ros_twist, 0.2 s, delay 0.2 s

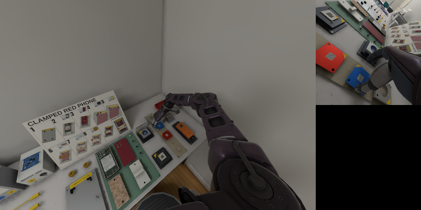R 501 -254 47, 0 3 -100, -9 100 3, 65, tips 13 0 105, 20 78 105, 5 78 105, -8 34 56, -18 33 51. Base. Head -28 44. Camera 124 -42 656, 63 -34 -70, -47 -88 0

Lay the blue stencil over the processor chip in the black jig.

twist: {linear: {x: -0.004, y: 0.000, z: 0.001}, angular: {x: 0.00, y: 0.00, z: 0.00}}
gripper: {position: 0.065}
thumb: {thumb_x: 0.000, thumb_y: 0.000, thumb_z: 0.000}
index: {index_x: 0.000, index_y: 0.000, index_z: 0.000}
middle: {middle_x: 0.000, middle_y: 0.000, middle_z: 0.000}
ring: {ring_x: 0.000, ring_y: 0.000, ring_z: 0.000}
little: {little_x: 0.000, little_y: 0.000, little_z: 0.000}
cmd_vel: {linear: {x: 0.000, y: 0.000}, angular: {z: 0.00}}
head: {pan: 0.00, tilt: 0.00}
